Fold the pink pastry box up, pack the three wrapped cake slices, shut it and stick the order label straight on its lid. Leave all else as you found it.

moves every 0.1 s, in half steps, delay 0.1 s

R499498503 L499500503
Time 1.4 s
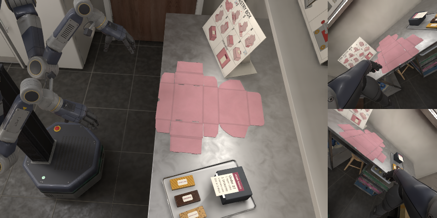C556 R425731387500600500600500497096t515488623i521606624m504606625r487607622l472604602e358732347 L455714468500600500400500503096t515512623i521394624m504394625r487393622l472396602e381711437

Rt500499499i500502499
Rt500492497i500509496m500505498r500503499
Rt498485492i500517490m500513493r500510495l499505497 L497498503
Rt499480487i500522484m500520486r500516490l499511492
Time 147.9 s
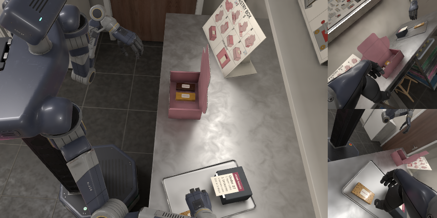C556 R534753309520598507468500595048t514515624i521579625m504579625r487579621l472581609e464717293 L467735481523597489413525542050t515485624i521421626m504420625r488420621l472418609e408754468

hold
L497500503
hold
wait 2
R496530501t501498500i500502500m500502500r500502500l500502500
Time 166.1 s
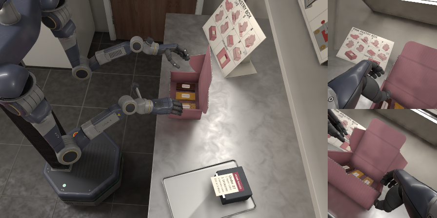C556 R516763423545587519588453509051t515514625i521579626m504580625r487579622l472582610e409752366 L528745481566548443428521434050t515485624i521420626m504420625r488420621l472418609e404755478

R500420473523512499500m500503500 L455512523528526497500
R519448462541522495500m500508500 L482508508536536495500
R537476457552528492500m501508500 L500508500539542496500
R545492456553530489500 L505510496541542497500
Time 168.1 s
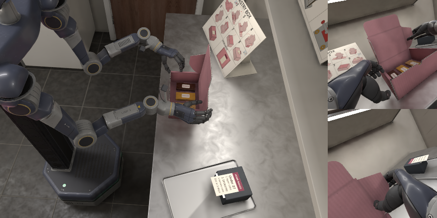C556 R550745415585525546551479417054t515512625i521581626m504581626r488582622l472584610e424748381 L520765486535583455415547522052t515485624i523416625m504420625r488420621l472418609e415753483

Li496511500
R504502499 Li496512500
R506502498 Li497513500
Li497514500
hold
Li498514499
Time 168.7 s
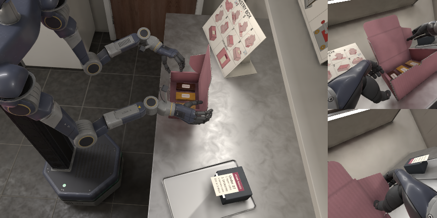C556 R551745415585525546551479417054t515512625i521581626m504581626r488582622l472584610e424747381 L520764485535582455415548522051t515485624i521418626m504420625r488420621l472418609e415753483

Li498514499
R501500510t500503500i500499500m500499500r500498500l500498500 Li498515498
R504500524500502500500t500509499i500496499m500497499 Li498515498
R497502530500512500500t500504500i500498500m500499500 Li498516498
R481502527501526502500t500508499i500495499m500498499r500495500l500495500
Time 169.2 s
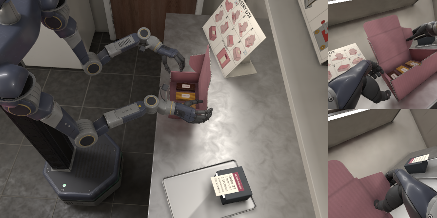C556 R551745417586525546551479416051t515515624i521581626m504580625r488581622l472582610e425747382 L521764485535582455415548522051t515485624i521418625m504420625r488420621l472418609e415753483

R465504528498530507500t500496500i500499500m499500500r500499500l500500499 L497528499
R454506534494524513500i500497500l500501500 Li499516498
R452498532491512518500m500500501
R458484526491500518500
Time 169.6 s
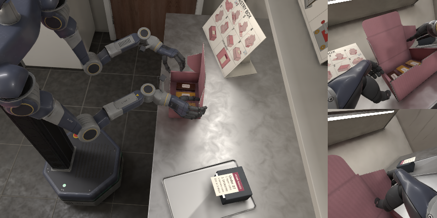C556 R544746421591529528534480408049t515517624i521583625m504579625r488579622l472581609e425746389 L521764486535582456415548521051t515485624i520419625m504420625r488420621l472418609e416752483

R464480520492488515500i500496500 Li499516498
R464484518494474514500i500497501 Li499516499
R467492523495466510500 Li499516499
R477502535497462503500m500499499
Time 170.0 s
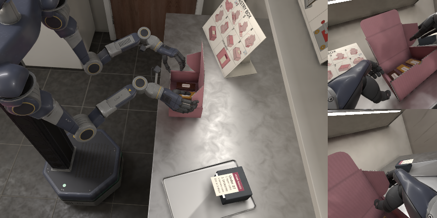C556 R536743426584542534545480413051t515514624i521580625m504580626r488580622l472582610e420749388 L521764486535582456415548521050t515485624i520420625m504420625r488420621l472418609e416752483

R493512544501470497500 Li500517498
R510516549506486492500i501494499
R525516551507502489500
R536514547509514489500i501493499
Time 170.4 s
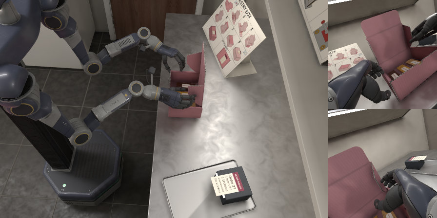C556 R533745435576541550561479424051t515514624i521582626m504579625r488580622l472582610e417750386 L521764486536582456415548521050t515485624i521420626m504420625r488420621l472418609e416752483

R547508535507520489500
R552504525504518494500
R542500514501512497500i500500499 Li498518497
R522500503i500502500
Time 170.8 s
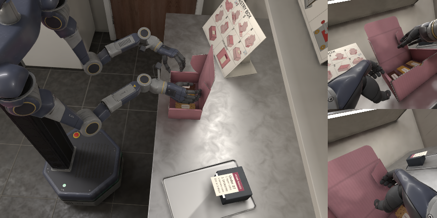C556 R543747443585533542550479416048t515514624i521575625m504579625r488580622l472582610e428744394 L521764486535582455415548521050t515485624i522420626m504420625r488420621l472418609e416752483

R491498492499496503500
R462496479497488505500i500504501 Li498519497
R444494470496486508500
R439490467496484508500i499504500
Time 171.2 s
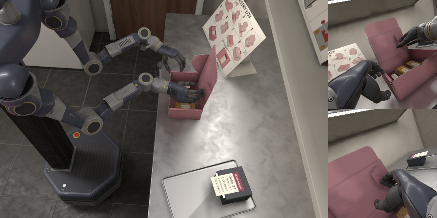C556 R540746440582535544553479418049t515514624i521577625m504579625r488580622l472582610e422747391 L521764486535582455415548521050t515485624i522420625m504420625r488420621l472418609e416752483

R447490460494484508500
R462496447492488509500 Li497519497
R473498437492490509500
R475500436490492509500i500499500 Li497520497
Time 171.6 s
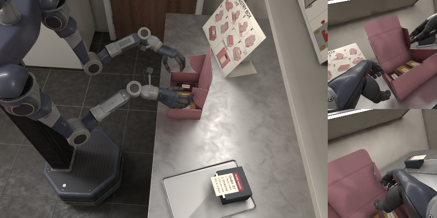C556 R530745432576542550562479424050t515514624i520580625m504579625r488580622l472582610e413752385 L521764486535582455415548521050t515485624i522420625m504420625r488420621l472418609e416752483

R480500452492494507500
R493500477
Li499520497
R501500504
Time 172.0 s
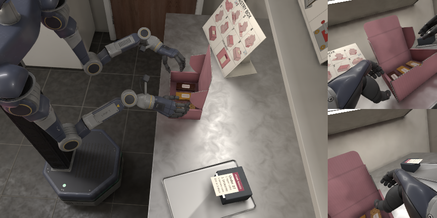C556 R526745422571548551566479428050t515514624i520579625m504579625r488580622l472582610e407754381 L521764485535582455415548522050t515485624i520420625m504420625r488420621l472418609e416752483

hold
hold
Li498521497
R501500502
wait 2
R480462515491496499500
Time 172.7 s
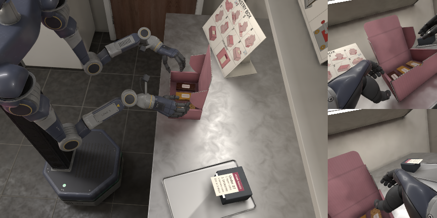C556 R526745422571548551566479428050t515514624i520579625m504579625r488580622l472582610e407754381 L521764485535582455415548521050t515485624i521420626m504420625r488420621l472418609e416752483

R465426528478494497500 Li498521496
R477424535462490493500
R499438536451486491500
R510444537444484491500
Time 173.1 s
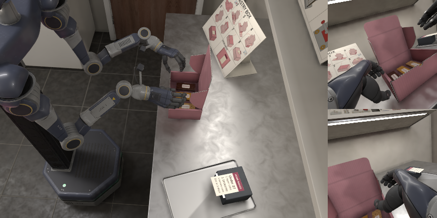C556 R521733427571554546568465436050t515514624i520579625m504579625r488580622l472582610e410753382 L521764485535582455415548521050t515485624i521420626m504420625r488420621l472418609e416752483

R510446539442484489500e554480504 Li499521496
R508446539444484489500e555478501
R508448537444486489500
R508448537442484489500
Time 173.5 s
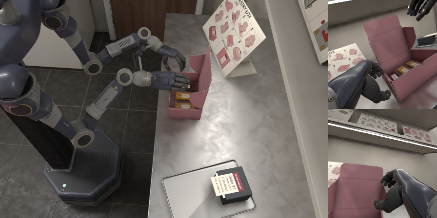C556 R523721434571564529570438465050t515514624i520579625m504579625r488580622l472582610e421749383 L521764485535582455415548521050t515485624i521421625m504420625r488420621l472418609e416752483

R508448537442484489500
R512448536444484489500
R522450535448486489500
R557466521464492486500
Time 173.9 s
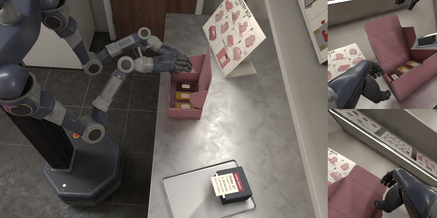C556 R525709442574566508566425504050t515514624i520579625m504579625r488580622l472582610e433742385 L521764485535582455415548521050t515485624i521421625m504420625r488420621l472418609e416753483

R593484508484496484500
R613494497495498485500
R607502493500498485500
R566524496
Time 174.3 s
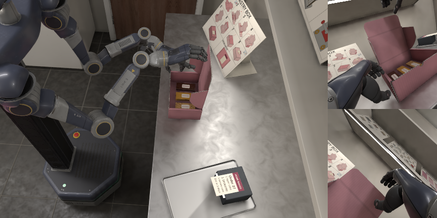C556 R543704444581559499558421520050t515514624i520579625m504579625r488580622l472582610e443733386 L521764485535582455415548521050t515485624i521421625m504420625r488420621l472418609e416753483

R523548499503498495500
R503560501e483520493
R500560500
R500548500501500502500
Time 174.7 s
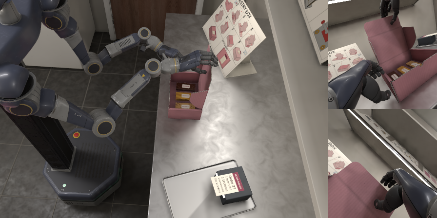C556 R552714443584555500554418520050t515514624i520579625m504579625r488580622l472582610e442734385 L521764485535582455415548521050t515485624i521420625m504420625r488420621l472418609e416753483

R498534501
R490524501499502498500i501500500
R480520502499502492500
R478520503500500485500i501497500
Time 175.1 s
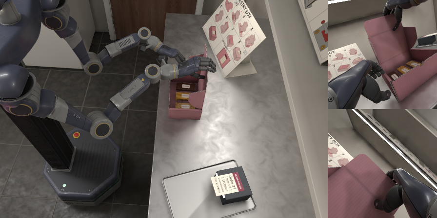C556 R550720443584554500553417520052t515514624i521583625m504579625r488580622l472582610e439737385 L521764485535582455415548521050t515485624i521420625m504420625r488420621l472418609e416753483

R483524507499500484500i501495501
R497530516498500486500i501493501
R510540524496500487500t500501500i500496501r500498500l500498500 Li498522497
R516552524496500487500t500507500i500494501m500499500r500496500l501501500
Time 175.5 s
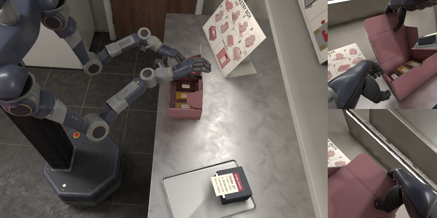C556 R548720444590544500543412519053t515514624i521586625m504579625r488580622l472582610e436739385 L521764485535582456415548521050t515485624i521420625m504420625r488420621l472418609e416753483

R519564521494498489500t501513499i501489501m500497500l501500500
R524572517493498492500t501518497i502483500m500495499
R528550508494502489500t500494500i502491500m500501500r500503500l501498500 Li500523496
R516524503498500492500t499489501i501497500m500502500
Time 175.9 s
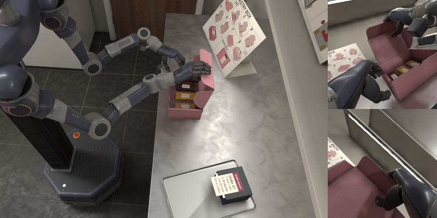C556 R551729447594535500534408520039t516525623i520581625m504577625r488576622l472583609e439737386 L521764485535582456415548521050t515485624i520420626m504420625r488420621l472418609e416753483

R503516503i501497500m500503501 Li499522495
R501510504
Ri501493500
Rm500499500
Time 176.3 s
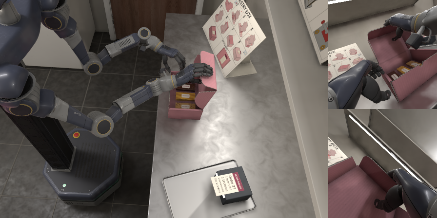C556 R553731447595531500530407520052t515515624i520583625m504581626r488579622l473582609e441735386 L521764485535582456415548521050t515485624i521421625m504420625r488420621l472418609e416753483

Ri501492500
R501510504t500495500i501497500m500503499r500505500l500505500
R499516504t500486500i502506501m500512500r500514500l500510499
R497522503t500480500i502513501m500519500r500520500l500515496
R497526503498500501500i502513500r500515499
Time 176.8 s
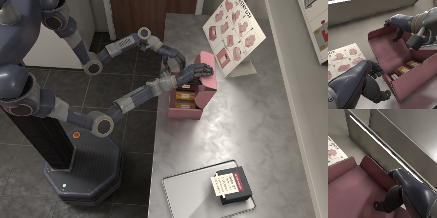C556 R553732447595531500530407520066t515506625i521588626m504588626r488588622l472590609e441735386 L521764485535582456415548521050t515485624i521421625m504420625r488420621l472418609e416753483

R499524503497500499500i501513499r500508499l500508497
R499522503498500494500i501509499
R499524503498502494500i500505499
R501522502498502494500
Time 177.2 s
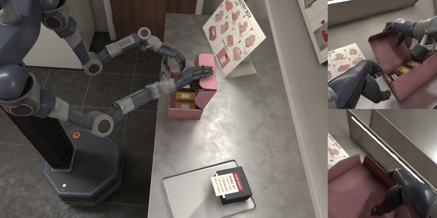C556 R552737447596528500527406521094t515494624i522605624m504600626r488600621l472599605e441735387 L521764485535582455415548521050t515485624i521421625m504420625r488420621l472418609e416753483

R501520502498500494500i499499500
R501514502499500496500i500498500
Ri500497500
Ri500497500
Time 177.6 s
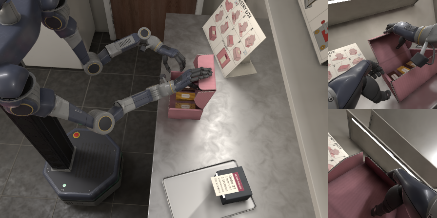C556 R552739448597525500524405521094t515494624i521605625m503601625r488600621l472600605e441734388 L521764485535582455415548521050t515485624i521421625m504420625r488420621l472418609e416753483

R502508499i500497500m501498500 Li498522496
Ri500496500
Ri500496499m501498500
R500502500t500505500i500501500m500499500r500495500l500503499
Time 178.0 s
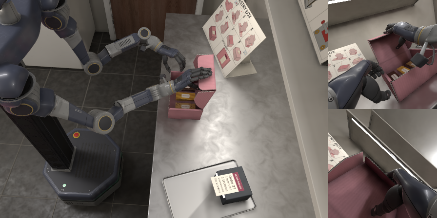C556 R552738448597524500524405521093t515494624i521603625m504601625r488600621l472600605e442734388 L521764485535582455415548521050t515485624i521421625m504420625r488420621l472418609e416753483

R494472500499500511500t500507501i500499500m500499500r500497500l500498501
R485438500500500521500t500511502i500494503m500496501
R468428500504492524500t501524502i499485504m500493501
R447442504506480525500t502537498i499480503m500489500
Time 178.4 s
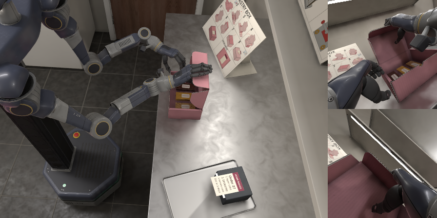C556 R549730448594535501534408520082t515503626i521600626m504599626r488597621l473596606e439737386 L521764485535582455415548521050t515485624i521421625m504420625r488420621l472418609e416753483

R434454504508474525500t502537494i499480502m500488499r500498500l499500500e442542489
R434464504509470520500t499481498i501509498m500500499l500498501e451532486
R437472506510470518500t499472500i501509497m500499500r500495500l500496502
R446470509508474518500t499478501i501505498m500495501r500488500l500495502 Li499522496
